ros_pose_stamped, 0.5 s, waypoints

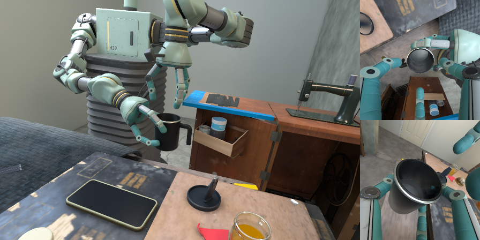R 511 363 61, 24 90 -38, 97 -26 0, 67, tips 0 -62 150, 23 20 149, -24 21 149. L 491 374 160, 0 0 -100, 10 -99 0, 83, tips 0 50 146, 43 -25 146, -43 -25 146. Camera 1041 531 305, -92 -21 -34, -25 96 10
right_pose: {position: {x: 0.5113, y: 0.3634, z: 0.0606}, orientation: {x: -0.657, y: -0.506, z: -0.443, w: 0.340}}
right_gripper: {position: 0.0674}
right_thumb: {thumb_x: 0.0000, thumb_y: -0.0620, thumb_z: 0.1503}
right_index: {index_x: 0.0234, index_y: 0.0203, index_z: 0.1487}
right_middle: {middle_x: -0.0245, middle_y: 0.0207, middle_z: 0.1491}
left_pose: {position: {x: 0.4913, y: 0.3738, z: 0.1602}, orientation: {x: 0.999, y: 0.052, z: -0.002, w: 0.002}}
left_gripper: {position: 0.0833}
left_thumb: {thumb_x: 0.0000, thumb_y: 0.0502, thumb_z: 0.1464}
left_index: {index_x: 0.0427, index_y: -0.0246, index_z: 0.1464}
left_middle: {middle_x: -0.0429, middle_y: -0.0247, middle_z: 0.1464}

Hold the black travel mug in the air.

right_pose: {position: {x: 0.5111, y: 0.3634, z: 0.0616}, orientation: {x: -0.657, y: -0.506, z: -0.443, w: 0.341}}
right_gripper: {position: 0.0524}
right_thumb: {thumb_x: 0.0000, thumb_y: -0.0308, thumb_z: 0.1498}
right_index: {index_x: 0.0138, index_y: 0.0017, index_z: 0.1428}
right_middle: {middle_x: -0.0138, middle_y: 0.0015, middle_z: 0.1435}
left_pose: {position: {x: 0.5140, y: 0.3941, z: 0.1690}, orientation: {x: 0.999, y: 0.020, z: 0.038, w: -0.001}}
left_gripper: {position: 0.0614}
left_thumb: {thumb_x: 0.0000, thumb_y: 0.0379, thumb_z: 0.1464}
left_index: {index_x: 0.0326, index_y: -0.0186, index_z: 0.1464}
left_middle: {middle_x: -0.0328, middle_y: -0.0188, middle_z: 0.1463}
